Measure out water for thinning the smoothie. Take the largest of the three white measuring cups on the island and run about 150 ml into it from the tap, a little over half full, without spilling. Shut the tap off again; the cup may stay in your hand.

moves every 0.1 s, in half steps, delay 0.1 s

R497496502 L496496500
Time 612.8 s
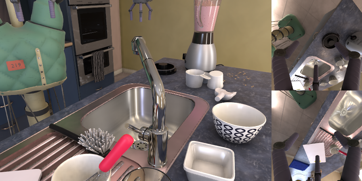C524 R428512402500600500586500550102e353416431 L507528542500600500586500550102e441409538

L504500488499496498500
L517508469499488498500
L533518443498478497500
R497498499 L549526417496470498500
L559534400495464496500
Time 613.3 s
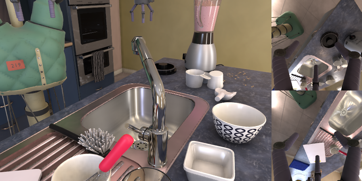C524 R428512402500600500586500550102e353416431 L510529537501600500583500556102e443410538

L566536388495460496500
L570540384495458496500
L575542383494456494500
L577544384494456494500
L578546386494454494500
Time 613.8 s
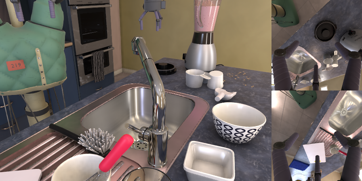C524 R428512402500600500586500550102e353416431 L524537516503600497565500576102e456417533

L579548387494454494500
L580550389494454494500
L583554392496454493500
L585556396496456493500
L589560400496456493500
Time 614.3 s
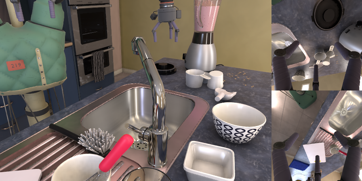C524 R428512402500600500586500550102e353416431 L540548495507600496539501592102e470430523

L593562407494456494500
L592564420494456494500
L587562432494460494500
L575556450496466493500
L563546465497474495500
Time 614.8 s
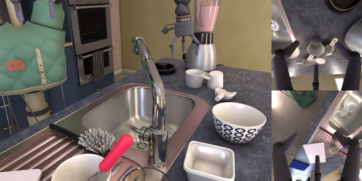C524 R428512401500600500586500550102e353416432 L558560478511599496512503599102e483448511

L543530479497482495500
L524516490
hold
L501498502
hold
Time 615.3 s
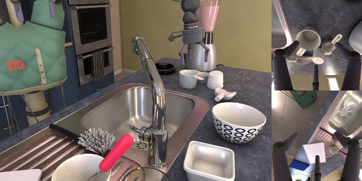C524 R428512402500600500586500550102e353416432 L565566474513599496502504600102e488459507

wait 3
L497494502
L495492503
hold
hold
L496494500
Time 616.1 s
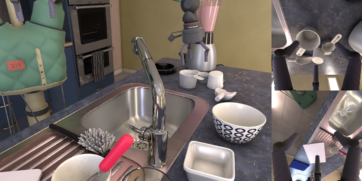C524 R428512402500600500586500550102e353416432 L565566474513599496502504600102e488459507

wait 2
L484502489
L471512478
L465536472
L468554475
L476566484
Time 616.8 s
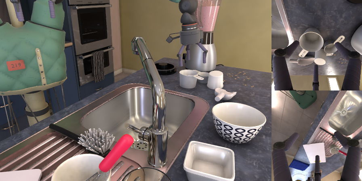C524 R428512402500600500586500550102e353416432 L562567472513599496502504600102e487458506

L486566492
L493554497
L496538500
L496522500
hold
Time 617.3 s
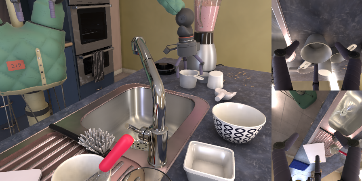C524 R428512402500600500586500550102e353416432 L560580470513599496502504600102e489466504

hold
L497498502500500500473
hold
hold
hold
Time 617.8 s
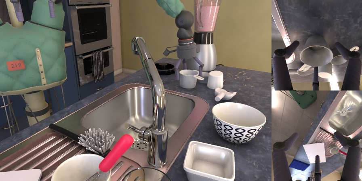C524 R428512402500600500586500550102e353416432 L560581470513599496502504600102e489467503

hold
hold
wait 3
L497496499500500500492
hold
hold
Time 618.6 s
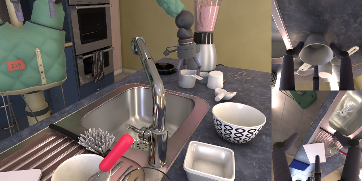C524 R428512402500600500586500550102e353416432 L560581470513599496502504600081e489467503

hold
hold
L497496502
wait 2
L495478503
L495458503
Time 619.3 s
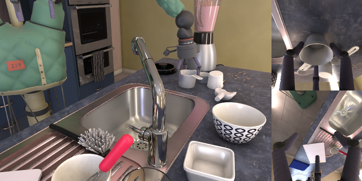C524 R428512402500600500586500550102e353416432 L560581470513599496502504600080e489467503

L493438504
L493434504
L492450502
hold
L496486500
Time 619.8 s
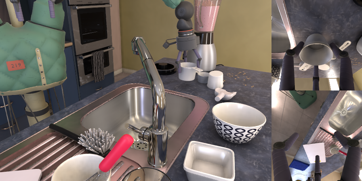C524 R428512402500600500586500550102e353416432 L559572470513599496502504600080e487460505

hold
hold
hold
L477494486500508500500
L460496468500518500500
L435496446500528500500
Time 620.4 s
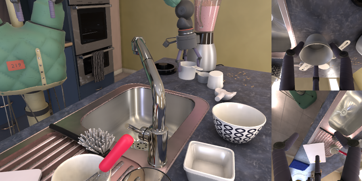C524 R428512402500600500586500550102e353416432 L558571470513599496502504600080e487459505

L420498432500536500500
L408500420500542500500
L398504414500546500500
L396508411500550500500
L396512411500550500500
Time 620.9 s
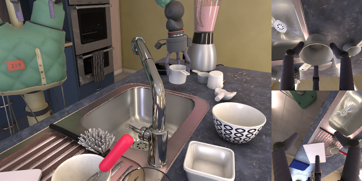C524 R428512401500600500586500550102e353416432 L546572459512599494522504597080e482454500

L399518413498550501500
L400524415498550501500
L406530421498550501500
L410538423500550500500
L420550432500550500500
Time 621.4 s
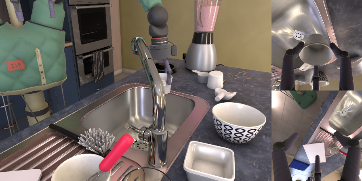C524 R428512402500600500586500550102e353416432 L527575442509599490553504585080e478453492

L428564438500552500500
L442586450498550501500
L454606462498550501500
L462620464497548499500
L466626459499544498500
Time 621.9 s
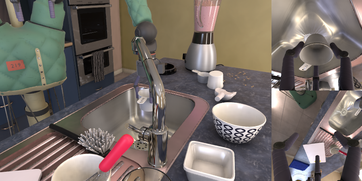C524 R428512401500600500586500550102e353416432 L513590429504599488580504560080e478462483

L464616440499538498500
L458600422499530498500
L456576410
L458554411499510498500
L467542424
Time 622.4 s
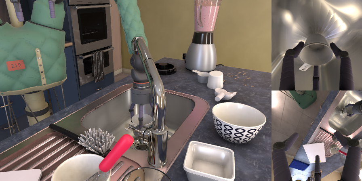C524 R428512401500600500586500550102e353416432 L506612417501599487592504539080e477482472

L475538443
L483532464
L489524481
hold
hold
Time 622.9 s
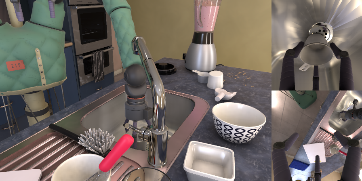C524 R428512402500600500586500550102e353416432 L502620406501599487593504537080e473493464

hold
hold
L498496501500500500522
hold
hold
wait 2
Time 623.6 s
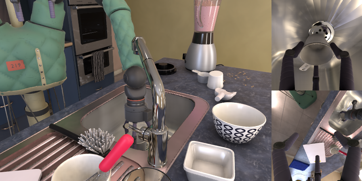C524 R428512402500600500586500550102e353416432 L501621405501599486593504537086e473494464

hold
hold
hold
R496496500 L497472502498502492500
R493494500500498500500 L497450502495504484500
R492490498500496500500 L495430496493506472500
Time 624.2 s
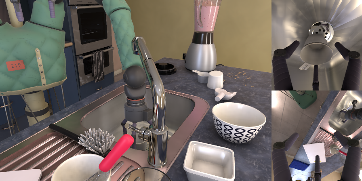C524 R428512401500600500586500550102e353416432 L501621405501599486593504537102e473493464

R489486497500492500500 L489426490488510465500
R489484497500492500500 L486434480487512459500
R488482496499490498500 L485444472485512455460
R488482496499490498500 L484446461484514454460
R488482496499490498500 L483444456483514452460
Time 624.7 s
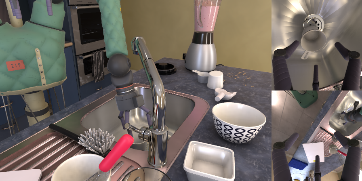C524 R427510401500600500584500555102e352415432 L501608403525594478593483531102e466482467

R486482497500490500500 L485434451483514452500
R486482497500490500500 L486424445483514452460e415514518
R487482494500490500500 L491410438485514451465e423510511
R487482494500490500500 L493400434484514449500e431508506
R487482494500490500500 L496394428484514449500e440506501
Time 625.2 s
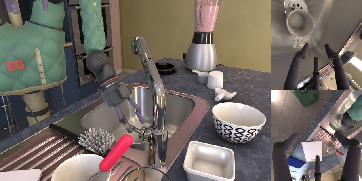C524 R425507400500600500580500560102e350414432 L499595392550579465586457526052e449483471

R488482496500492500500 L498394427484512449500e454500493
R489484497500492500500 L498404427482512450500e463512485
R492488498 L496420428483514452500e472522477
L496440428482514450500e478536471
L496456430484514449500e481552467
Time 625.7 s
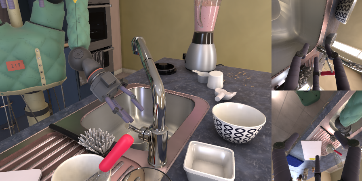C524 R423504399500600500577500564102e348413432 L499578379567558454572436525052e440484470

L497470432484514449500e489564458
L496482435485514451500e492572458
L497492441484514454500e498580457
L496498446484512458500e500578458
L496504458487510466500e502572464
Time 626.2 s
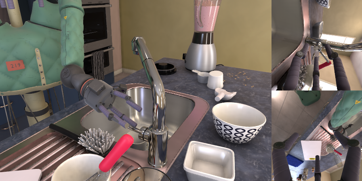C524 R423504398500600500576500564102e348413432 L499572365577526442548417527052e437494463

L495504468490508471500e501560471
L496504481e501546478
Le502526487
hold
hold
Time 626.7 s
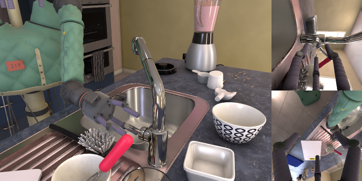C524 R423504398500600500577500564102e348413432 L498574360577511438537412530052e437505458

hold
hold
hold
R497496502
R495494503 L501496502
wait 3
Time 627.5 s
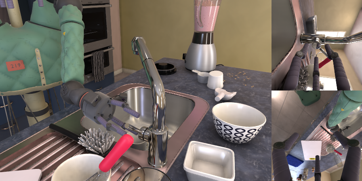C524 R423504399500600500577500564102e347413433 L498574360577511438537412530052e438505458

hold
R490508511 L508498493501500502500
R480520521 L517498485502498503500
R465540535500502500500 L526500477503498505500
R453556547500504500500 L528502476504498507500e513510478
R441570556500506500500 L527500479503498505500e516508476
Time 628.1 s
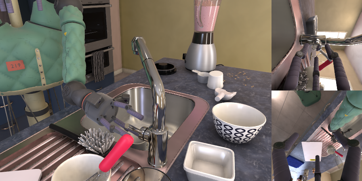C524 R420508402500600500577500564102e346412433 L501574357578513438538412529052e438506457

R434580565500506500500 L520500483502498503460e515502479
R432580566500506500500 L514498489501498502460
R436576564500506500500 L506498494501500502460
R445562552 L502496499
R457548542 L498496501500500500460
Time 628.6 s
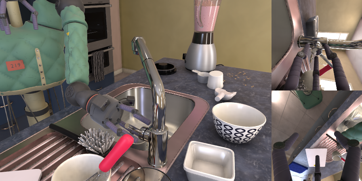C524 R408523413500600500579500561102e340411436 L505575354578515439539413529041e441506454

R473530525500502500500 L497498502500500500465
hold
hold
R498498504
hold
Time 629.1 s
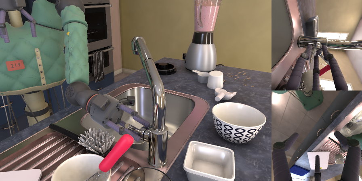C524 R404528417500600500580500560102e339412437 L505575354578515439539413529034e441506453

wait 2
L498498501509500495500
L498498501519500489500
L498498501529500483500
L497498502536500478500
L496498500539502476500
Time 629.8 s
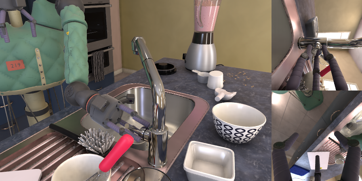C524 R404528417500600500580500560102e339412437 L505575354579516441535409522033e441506453

L496498500539502476500
L496498500531502482500
hold
hold
hold
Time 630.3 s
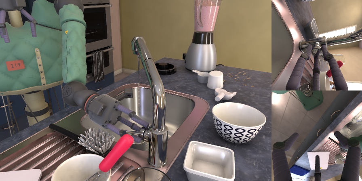C524 R404528417500600500580500560102e339412437 L505575354581517444524403505033e440505451

hold
hold
hold
hold
hold
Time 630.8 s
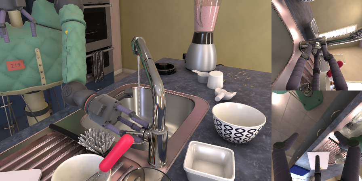C524 R404528417500600500580500560102e339412437 L505575354581517444524403504033e440505451

L496498500
hold
hold
hold
hold
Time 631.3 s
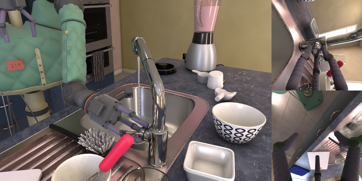C524 R404528417500600500580500560102e339412437 L505575354581518444524403504033e440505451

hold
hold
hold
hold
hold
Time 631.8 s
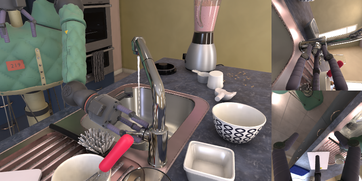C524 R404528417500600500580500560102e339412437 L505575354581518444524403504033e440505451

hold
hold
hold
hold
hold
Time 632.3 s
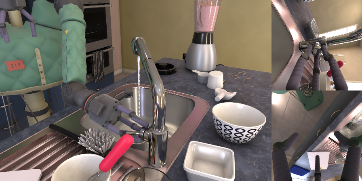C524 R404528417500600500580500560102e339412437 L505575354581518444524403504033e440505451

hold
hold
hold
hold
hold
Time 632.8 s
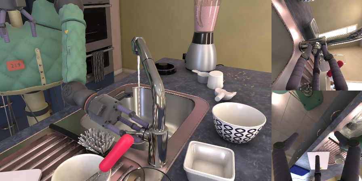C524 R404528417500600500580500560102e339412437 L505575354581518444524403504033e440505451

hold
hold
hold
hold
hold
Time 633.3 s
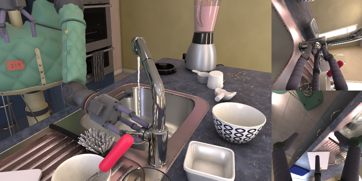C524 R404528417500600500580500560102e339412437 L505575354581518444524403504033e440505451

hold
hold
hold
hold
hold
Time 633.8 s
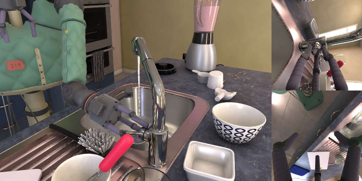C524 R404528417500600500580500560102e339412437 L505575354581518444524403504033e440504451

hold
hold
hold
hold
hold
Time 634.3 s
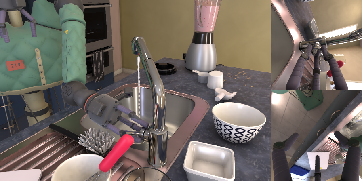C524 R404528417500600500580500560102e339412437 L505575354581518444524403503033e440504451

hold
hold
hold
hold
hold
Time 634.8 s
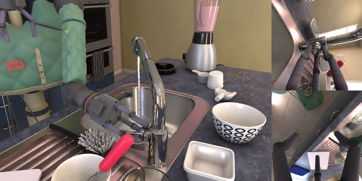C524 R404528417500600500580500560102e339412437 L505575354581518444524403503033e440504451

hold
hold
hold
hold
hold
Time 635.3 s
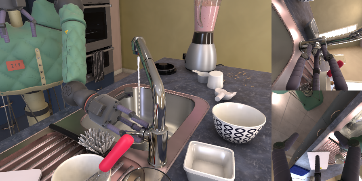C524 R404528417500600500580500560102e339412437 L505575354581518444524403503033e440504451

hold
hold
hold
hold
hold
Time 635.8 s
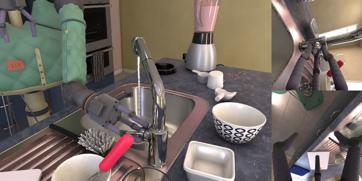C524 R404528417500600500580500560102e339412437 L505575354581518444524403503033e440504451

hold
L496498500500500500500
L496498500488500507500
L496498500476500514500
L496498500463502524500
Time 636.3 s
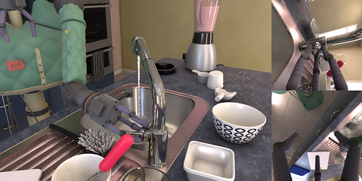C524 R404528417500600500580500560102e339412437 L505575354581518444524403504033e440505451

L496498500456502528500
L496498500455502529500
L496498500459502525500
L496498500469502518500
L496498500479500512500
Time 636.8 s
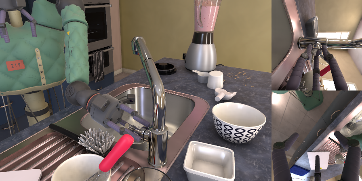C524 R404528417500600500580500560102e339412437 L505575354578515440538411526034e441505453

hold
hold
hold
L496498500494500506519
hold
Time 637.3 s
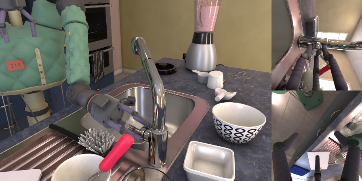C524 R404528417500600500580500560102e339412437 L505575354578515439540414530033e441506454

hold
hold
L498496501497500502500
hold
L498494504
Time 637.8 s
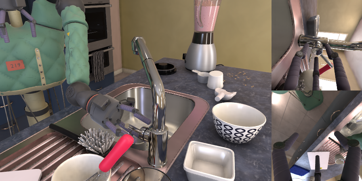C524 R404528417500600500580500560102e339412437 L505575354577515439542415532053e441506454

L485492514
L469486526
L449476547
L436466561
L435464567
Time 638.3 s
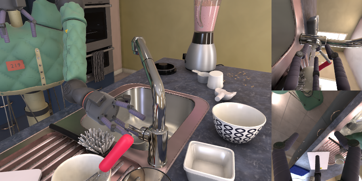C524 R404528417500600500580500560102e339412437 L500573358577515438542415532053e440502455

L444464562
L461472544
hold
hold
hold
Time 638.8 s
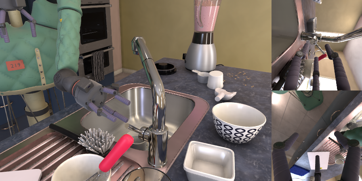C524 R404528417500600500580500560102e339412437 L492568367577515438542415532053e439492460

hold
hold
hold
hold
hold
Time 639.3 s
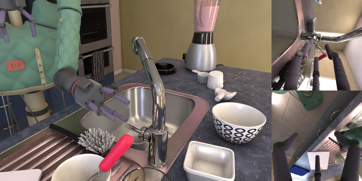C524 R404528417500600500580500560102e339412437 L491568367577515439542415532053e438492461

hold
hold
hold
hold
hold
